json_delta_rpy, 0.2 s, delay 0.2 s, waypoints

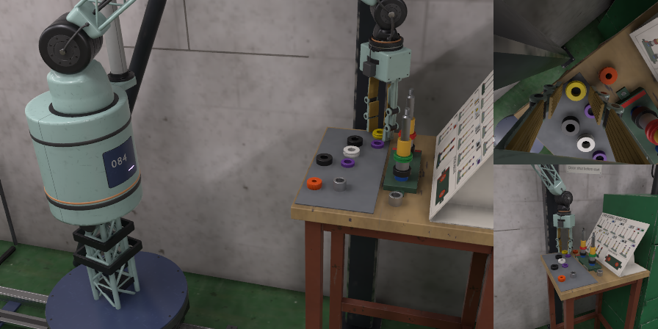R 776 396 892, 0 0 -100, 85 -53 0, 59. Base. Camera 1267 -1086 1653, -47 73 -49, 86 51 -5

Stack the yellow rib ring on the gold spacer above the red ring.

{"arm": {"position": {"x": 0.0, "y": 0.0, "z": -0.2}, "rotation": {"roll": 0.0, "pitch": -0.1, "yaw": 0.0}, "grip": 0.21}}
